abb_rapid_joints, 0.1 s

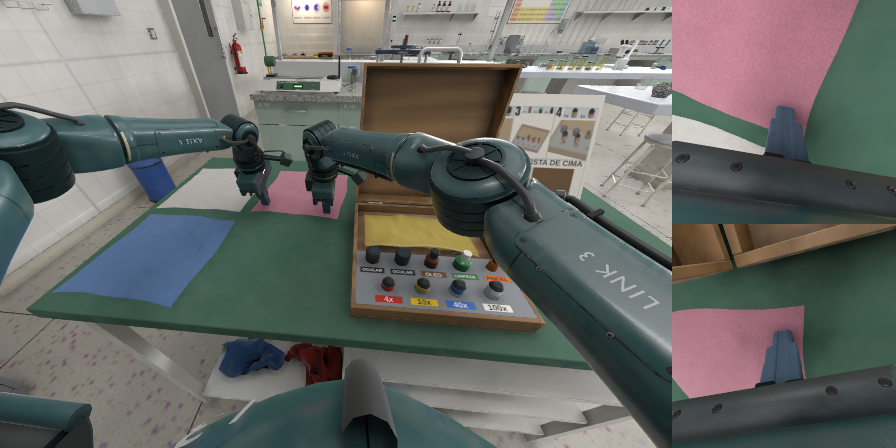R joints 98 -17 -116 33 -71 73 -43, 606 82 818, 22 0 -97, -97 -2 -22, 0. L joints 105 34 -117 68 -79 67 122, 624 261 821, 23 1 -97, -97 0 -23, 0. Torso joints 244. Base. Head 6 40. Camera 114 8 1181, 76 8 -64, 10 -100 0
T_ROB_R: MoveAbsJ [98.4,-17.1,-116.0,32.7,-71.1,73.1,-43.4], vmax, fine, tool0;
T_ROB_R: g_MoveTo 0.0;
T_ROB_L: MoveAbsJ [105.0,33.9,-116.8,68.3,-79.1,67.2,121.8], vmax, fine, tool0;
T_ROB_L: g_MoveTo 0.0;
Set_torso [243.7];
Set_base [0.0,0.0,0.0];
Set_head [5.6,40.1];

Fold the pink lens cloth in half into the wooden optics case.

T_ROB_R: MoveAbsJ [98.9,-16.2,-116.1,35.0,-71.2,72.5,-42.1], vmax, fine, tool0;
T_ROB_L: MoveAbsJ [105.3,34.6,-117.0,69.8,-79.5,67.0,122.7], vmax, fine, tool0;
T_ROB_L: g_MoveTo 0.1;
